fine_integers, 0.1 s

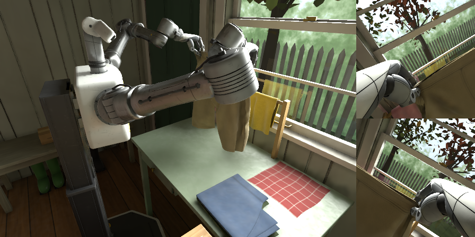R 656 -149 1355, 32 24 -92, 89 25 38, 0, tips 19 53 131, 28 63 137, 6 58 135, -11 52 131. L 601 171 1354, 34 -15 -93, -94 -5 -34, 0, tips 20 -55 129, 23 -68 137, 5 -60 134, -11 -57 132. Base. Camera 13 -903 1598, 34 82 -46, 92 -40 -2
65554,-14880,135465,17603,23804,5953,0,1915,5257,13101,2846,6309,13708,637,5850,13498,-1132,5217,13141,60089,17052,135370,-21210,20679,-5421,0,1977,-5531,12916,2253,-6753,13674,531,-5973,13364,-1096,-5688,13167,0,0,0

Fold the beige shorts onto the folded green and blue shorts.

65769,-15179,135474,17723,23728,5956,0,2192,8118,11300,1951,3424,12313,536,4674,12883,-1133,5210,13141,60194,17347,135369,-21323,20574,-5438,0,2164,-7959,11433,2138,-3878,12449,577,-5092,12921,-1098,-5725,13168,15,-4,2
